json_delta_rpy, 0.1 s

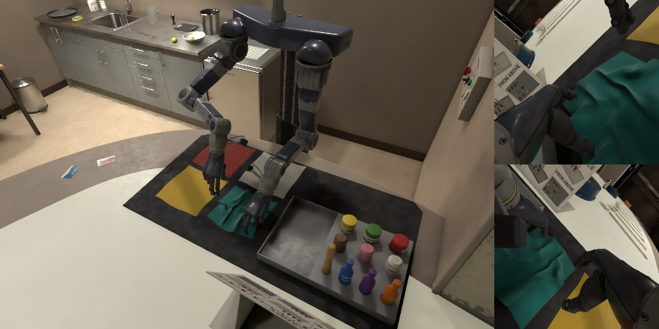R 490 91 99, 1 1 -100, 87 49 1, 75, tips 15 2 125, 24 92 126, 6 92 125, -10 40 66, -22 39 60. L 480 268 13, 1 0 -100, -100 -9 -1, 96, tips 16 12 123, 23 -103 125, 6 -106 125, -10 -41 66, -22 -39 59. Base. Camera 1011 797 989, -51 -53 -67, -69 72 -4

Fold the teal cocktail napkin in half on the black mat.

{"right": {"position": {"x": -0.5, "y": -0.1, "z": 0.2}, "grip": 0.77}, "left": {"position": {"x": 1.2, "y": -0.5, "z": 0.1}}}
